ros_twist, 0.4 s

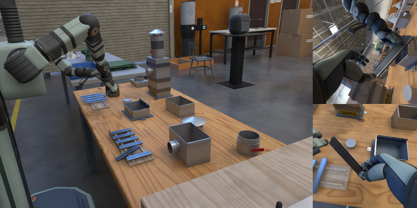R 450 114 115, -27 64 -72, 78 -30 -55, 0, tips 13 33 104, 20 46 105, 4 45 106, -9 34 50. L 486 208 176, 73 -38 -58, -24 65 -72, 34, tips 13 -15 105, 20 -62 106, 5 -61 105, -9 -35 49. Base. Camera 134 -1212 521, 40 85 -34, 90 -44 -4

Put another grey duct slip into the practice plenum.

right_twist: {linear: {x: 0.001, y: -0.133, z: 0.038}, angular: {x: -0.39, y: -0.36, z: 0.28}}
right_gripper: {position: 0.000}
right_thumb: {thumb_x: 0.000, thumb_y: 0.000, thumb_z: 0.000}
right_index: {index_x: 0.000, index_y: 0.000, index_z: 0.000}
right_middle: {middle_x: 0.000, middle_y: 0.000, middle_z: 0.000}
right_ring: {ring_x: 0.000, ring_y: 0.003, ring_z: -0.004}
left_twist: {linear: {x: -0.037, y: 0.014, z: 0.026}, angular: {x: 0.00, y: 0.00, z: 0.00}}
left_gripper: {position: 0.037}
left_thumb: {thumb_x: 0.000, thumb_y: -0.004, thumb_z: 0.000}
left_index: {index_x: 0.000, index_y: 0.001, index_z: -0.002}
left_middle: {middle_x: 0.000, middle_y: 0.000, middle_z: 0.000}
left_ring: {ring_x: 0.000, ring_y: 0.003, ring_z: 0.011}
cmd_vel: {linear: {x: 0.000, y: 0.000}, angular: {z: 0.000}}
